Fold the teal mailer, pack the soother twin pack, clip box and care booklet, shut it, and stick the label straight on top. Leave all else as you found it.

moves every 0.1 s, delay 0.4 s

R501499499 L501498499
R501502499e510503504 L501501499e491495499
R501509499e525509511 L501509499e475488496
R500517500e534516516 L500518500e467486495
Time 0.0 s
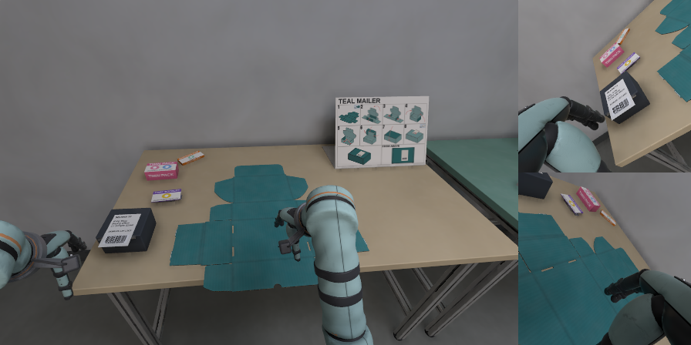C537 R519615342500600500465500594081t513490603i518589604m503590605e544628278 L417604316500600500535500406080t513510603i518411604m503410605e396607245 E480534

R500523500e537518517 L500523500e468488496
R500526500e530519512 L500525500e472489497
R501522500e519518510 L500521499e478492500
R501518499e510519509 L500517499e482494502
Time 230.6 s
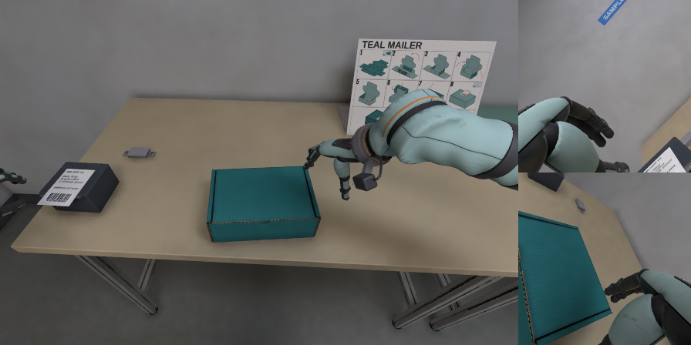C546 R533590333501600500443500582081t513490603i518589604m503590606e615557286 L384593327505567574496574433030t513482605i518439605m504440605e367554212 E500540

L500510502e499513503
Re501500500 L499523505e500531504
Re500504500 L498527506e503542501
L499527507e506546501
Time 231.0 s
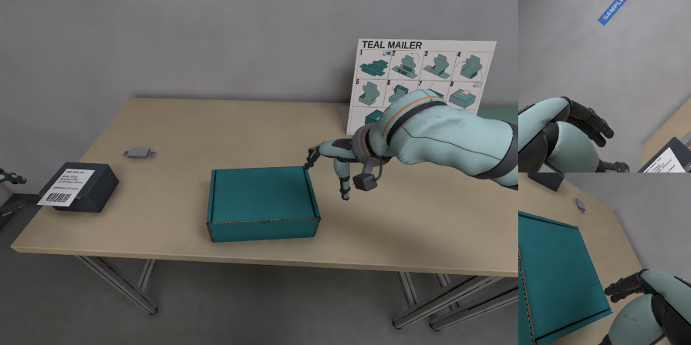C546 R533590333501600500443500582081t513490603i518589604m503590606e615557286 L384593326505567574496574433030t513482605i518439605m504440605e367551213 E500540

L501525511
L502523514
L502517513
L502510510
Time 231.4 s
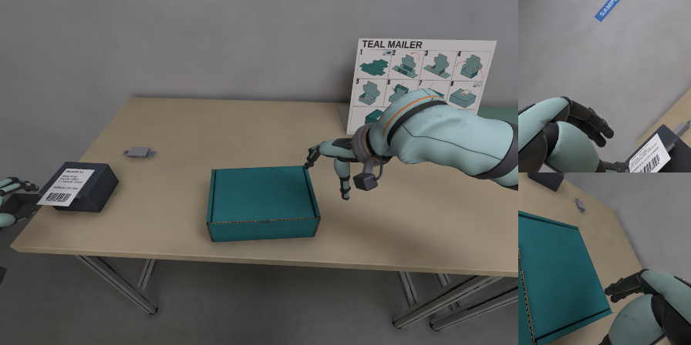C546 R533590333500600500442500582081t513490603i518589604m503590606e615558286 L383603329505567574496575434030t513482605i518439605m504440605e367562214 E500540

L501504505
hold
L500498499
hold
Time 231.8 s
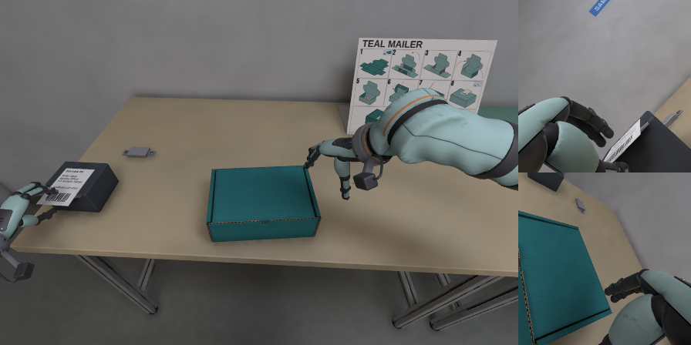C546 R533590332501600500443500582081t513490603i518589604m503590606e615558286 L383613335505567574496575433030t513482605i518439605m504440605e369576218 E500540

Lt500497500i500503500m500502500
Lt500495500i500505500m500505500
Lt500495500
Lt500495500i500505500m500505500
Lt500495500i500505500m500505500
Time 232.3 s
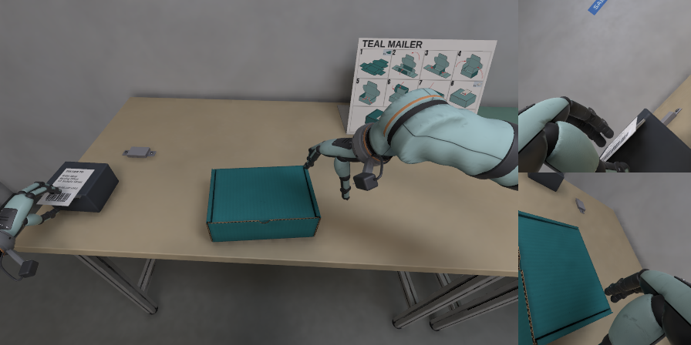C546 R533590332501600500443500582081t513490603i518589604m503590606e615558286 L383613336505567574496574433030t513482605i518439605m504440605e370578220 E500540

Lt500496500i500505500m500505500
Lt500495500i500505500m500505500
Lt499495500i500505500m500505500
Lt499495500i500505500m500505500
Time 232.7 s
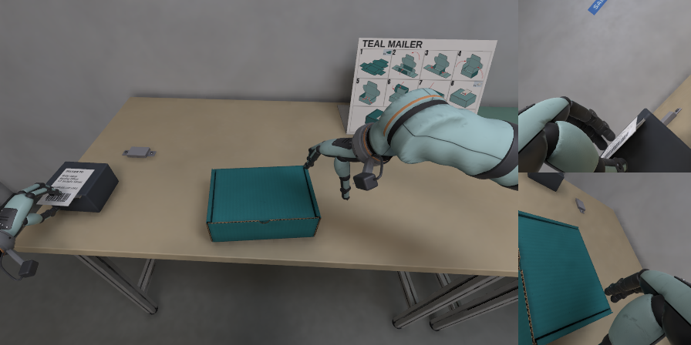C546 R533590332500600500443500582081t513490603i518589604m503590606e615558286 L383613336505567574496574433020t513477605i518444605m504445605e370578220 E500540

Lt500495500i500506500m500505500
Lt500494500i500506500m500500499
Lt500495499i500502499m500502499
Lt501491496i499504497m500503498
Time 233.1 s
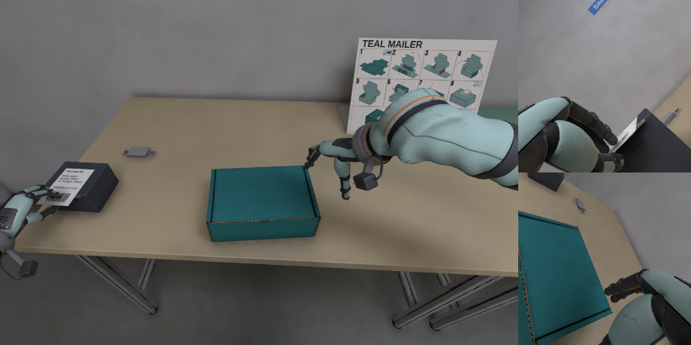C546 R533590332501600500443500582081t513490603i517589604m503590606e615558286 L383613336505567574496574433008t513471605i518450605m504451605e370578220 E500540

Li499505497
Lt501492497
hold
Lt501493498m500503499
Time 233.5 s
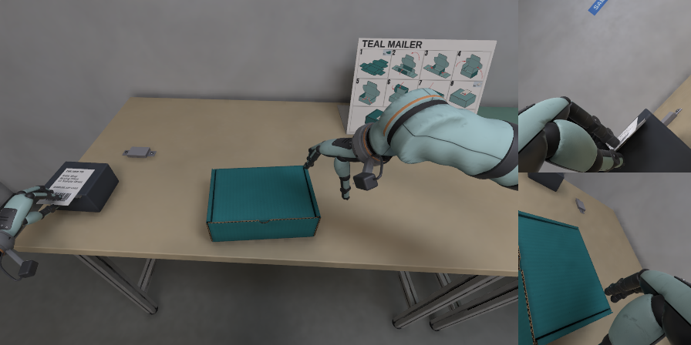C546 R533590333500600500443500582081t513490603i518589604m503590606e615558286 L383613336505567574496574433005t513470606i518453607m503452605e370578220 E500540

L501496500t501492497i500506498m500504499
L501492501t501491497i499507498
L500488502
L500485502
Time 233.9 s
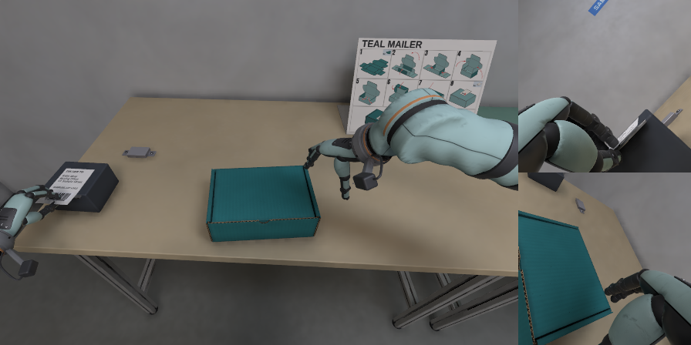C546 R533590333500600500443500582081t513490603i518589604m503590606e615558286 L383613336504566575496575434002t513468604i518454605m503452605e369578220 E500540

L501481503i500507497m500503499
L501476504
L500471502e493468506
L500466500
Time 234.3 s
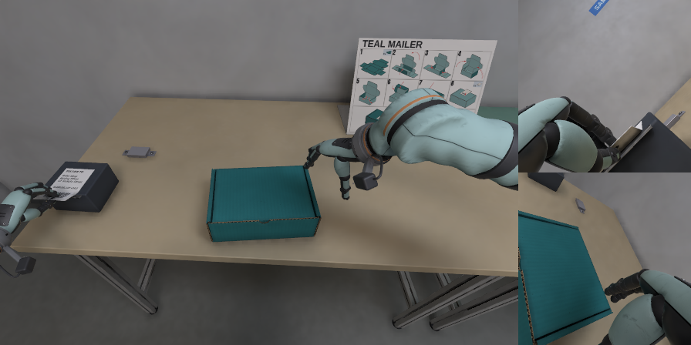C546 R533590332501600500443500582081t513490603i518589604m503590606e615558286 L383610337505567574496574433000t513465603i517455605m503454605e369575220 E500540

L501460499
L502458499
L502473499
L502490499
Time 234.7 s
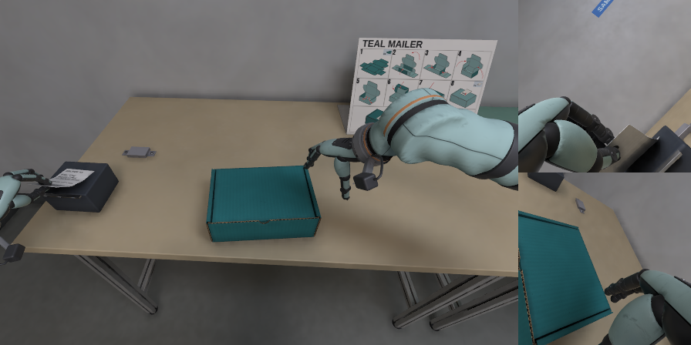C546 R533590332501600500443500582081t513490603i518589604m503590606e615558286 L383601338505567574496574433000t513465603i518456605m503455605e366565222 E500540

hold
hold
R495496510501493501500 L522497499502499500500e500485512
R490494520501485502500 L545496499503499500500e501475525
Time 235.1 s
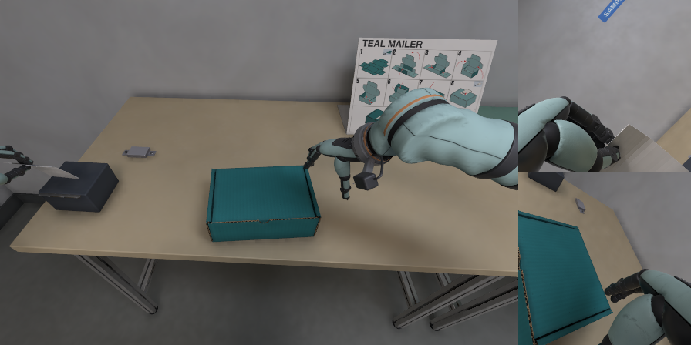C546 R533590332500600500443500582081t513490603i518589604m503590606e615558286 L383586338505567574496574433000t513465603i518456605m503455605e365551222 E500540

R489493524501483502500 L553497499502499500500i499505498m501503498
R488494524502483502500 L552497499502498500500
R487493523502483503500 L550497501503498500500
R487492522502483503500 L549497505503499500500
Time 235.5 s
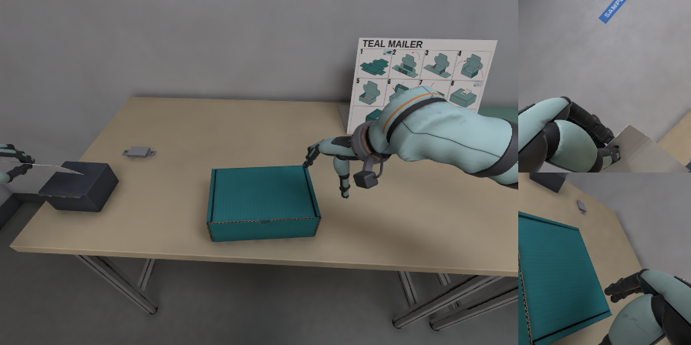C546 R532589334500600501439500579081t513490603i517589604m503590606e614558287 L388586339504566575497575434000t513465603i518456605m503455605e366549225 E500540

R487492522502482502500 L549497511502500500500
R487493523502482502500 L550497515502500500500e514556540
R488494524502483502500 L551497514502500500500e521552543
R489493522502485502500 L553496511503500500500e527549542
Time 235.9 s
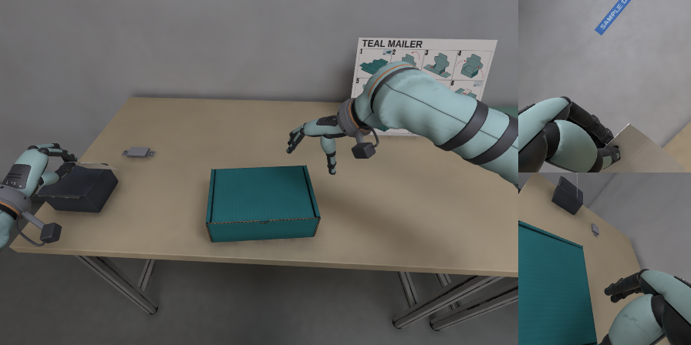C546 R526587345496600501420496560081t513490603i517589604m503590606e606561292 L409585339502563578499578437000t513465603i517456605m504455604e365549235 E500540

R493495512502491501500 L553496505503499500500e533546540
R498497502 L553496500503499499500e538542537
L552496494503499500500e542539532
L551496490503499500500e545535527
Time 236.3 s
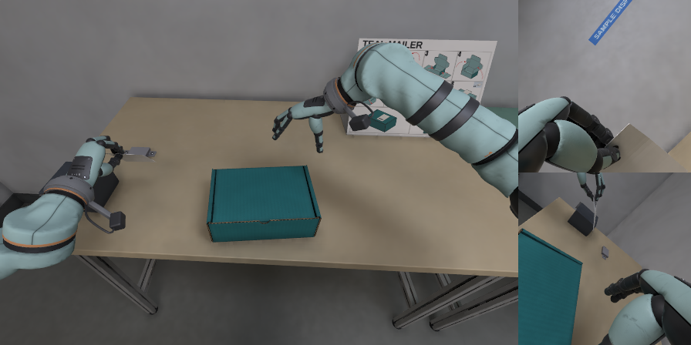C546 R520584356493600502407493536081t513490603i517589604m503590606e596563300 L431585345500561579499579439000t513465603i517456605m504455604e371574252 E500540

L550497486e547532521
L549498483502499500500e549529517
L548497484503499500500e550524516
L548497487503499500500e551518514
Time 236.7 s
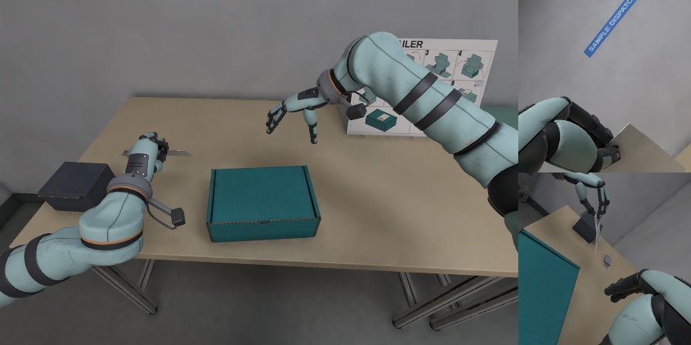C546 R518583359492600503405492529081t513490603i518589604m503590606e591563302 L454584346498557582500582443000t513465603i517456605m504455604e387593267 E500540

L550497492503499500500e552512514
L551497496503499500500e552506514
L551498498502499499500e550502512
L547498499502500499500
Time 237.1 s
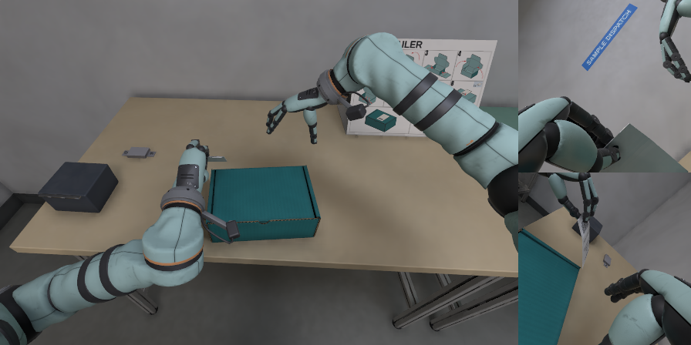C546 R518584359492600503405491529081t513490603i517589604m503590606e591563302 L476583340497554584501584446000t513465603i517456605m504455604e409606276 E500540

L528498499501500500500
L508498499
L499498499
R498498499500499500500
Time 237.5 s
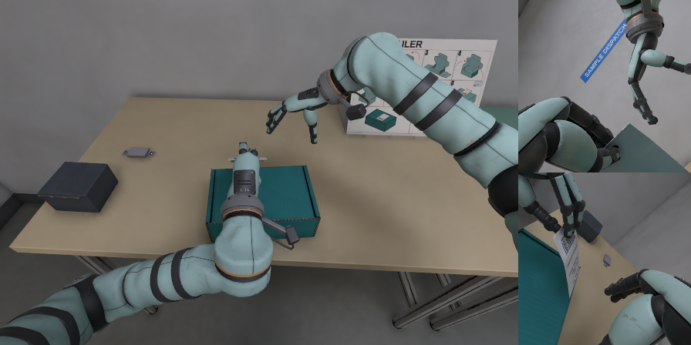C546 R518584359492600503405491529081t513490603i517589604m503590606e591563302 L498582338495551586503586449000t513465603i517456605m504455604e433610281 E500540

hold
hold
hold
Lt500494499
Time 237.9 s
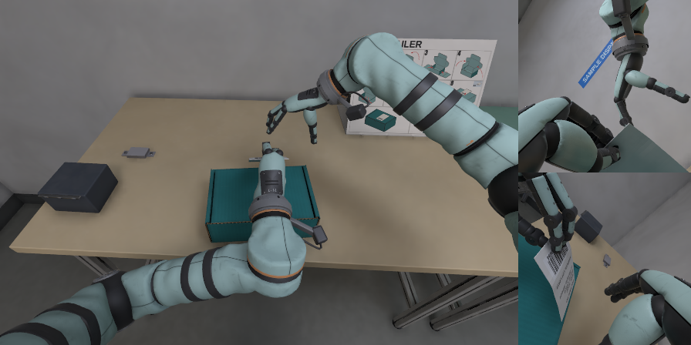C546 R518584359492600503405491529081t513490603i517589604m503590606e591563302 L506582338495550586503587450000t513465603i517456605m504455604e440610282 E500540

L498499499
R499499500
Lt500494498i500507498m500504499
hold
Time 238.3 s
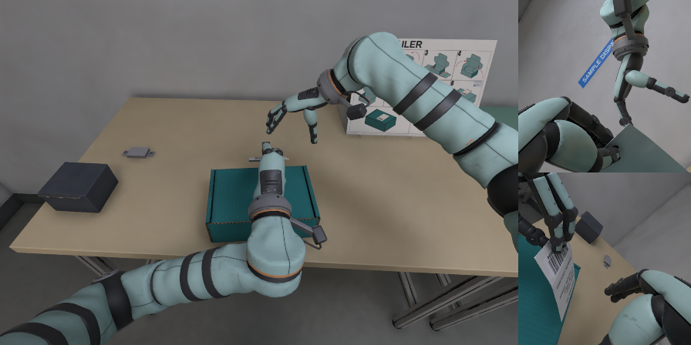C546 R518584359492600503404491528081t513490603i518589604m503590606e591563302 L506582338495550586503586450000t513465603i517456605m504455604e440610282 E500540

hold
Lt500492497i499507497
L499500498501499499500
L500501496501498498500
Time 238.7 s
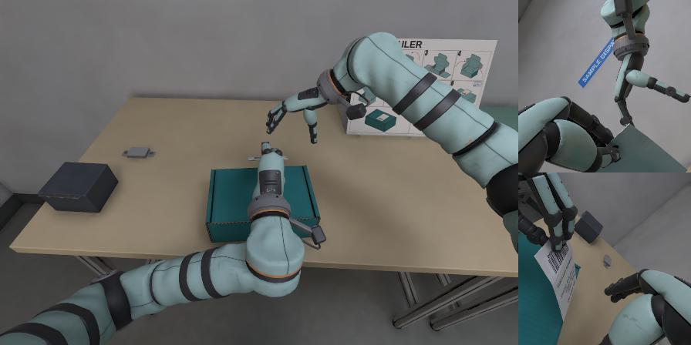C546 R518584360492600503404491528081t513490603i517589604m503590606e591563302 L505582338495550586503586450000t513464604i517456605m504455604e440610282 E500540

L501505496500498499500
L500512497
L499517499
L499518499
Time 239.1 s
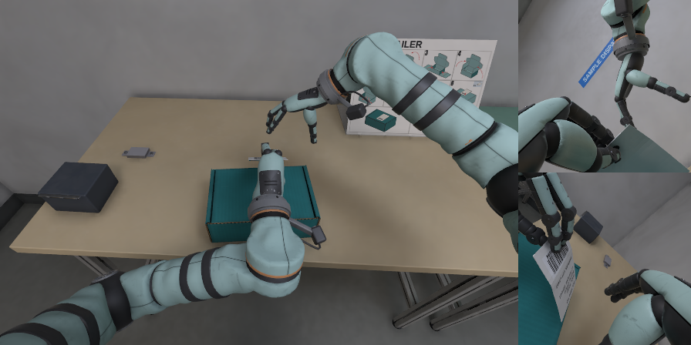C546 R518584360492600503404491528081t513490603i517589604m503590606e591563302 L505582338495550587504587450000t512465604i517457605m504455605e440610282 E500540

L499516498e495502497
L500513495e497502498
R495503498501501502500 L500510494499500499500
R487510497501501505500 L499510494498500500500
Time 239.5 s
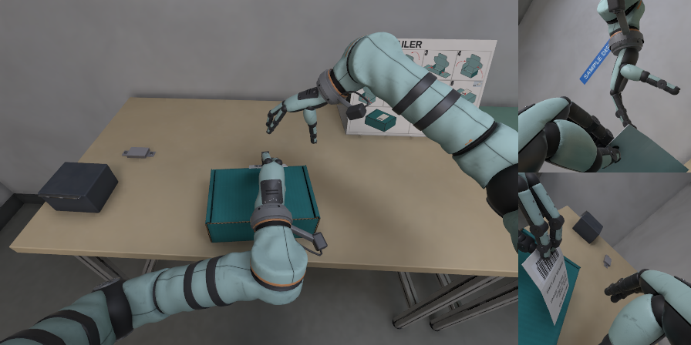C546 R518584360492600503404491528081t513490603i518589604m503590606e590563302 L506588337494550586505587450000t512465604i517456605m504455605e440612279 E500540

R481516497502500507500 L500511493497500500500
R478518497503500507500 L500513492495500499500
R478518497502500507500 L500515492492500499500
R479518497502500507500 L499515493489500500500
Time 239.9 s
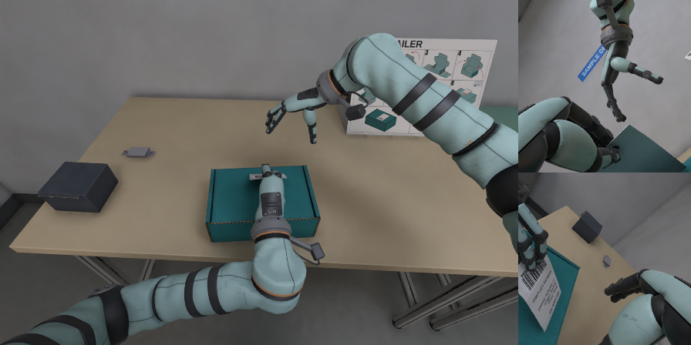C546 R517584360491599503405490529081t513490603i517589604m503590606e591564302 L506594336494550586506586450000t512465604i517456605m504455605e438614277 E500540

R474519496502500506500 L499512494490500500500
R465519495
R467518495
R479516497
